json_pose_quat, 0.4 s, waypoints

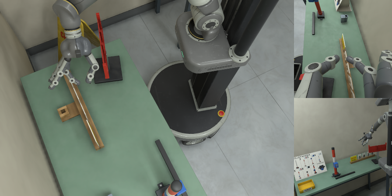R 607 176 277, 3 61 -79, 100 5 8, 19, tips 0 -22 176, 30 117 164, 0 20 178, -30 119 162. Base. Camera 483 737 1310, -10 -39 -92, -98 20 2
{"arm": {"position": [0.607, 0.176, 0.277], "rotation": [0.209, -0.642, -0.695, -0.248], "gripper": 0.019, "thumb": [0.000, -0.022, 0.176], "index": [0.030, 0.117, 0.164], "middle": [0.000, 0.020, 0.178], "ring": [-0.030, 0.119, 0.162]}, "base": [0.000, 0.000, 0.000]}

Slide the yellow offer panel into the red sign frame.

{"arm": {"position": [0.620, 0.281, 0.219], "rotation": [0.221, -0.602, -0.727, -0.245], "gripper": 0.020, "thumb": [0.000, -0.023, 0.176], "index": [0.030, 0.122, 0.159], "middle": [0.000, 0.021, 0.178], "ring": [-0.030, 0.125, 0.157]}}
